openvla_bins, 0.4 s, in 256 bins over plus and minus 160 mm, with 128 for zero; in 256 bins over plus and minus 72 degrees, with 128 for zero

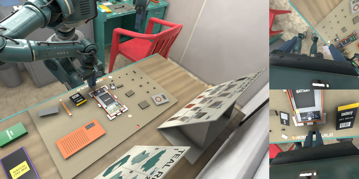R -210 -26 795, -12 68 73, -67 49 -56, 12. L 28 -338 798, -12 68 72, -24 68 -69, 110. Base. Camera 614, 12 -68 -72

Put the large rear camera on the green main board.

167 148 104 127 131 131 0 128 128 128 128 128 128 255 128 128 128
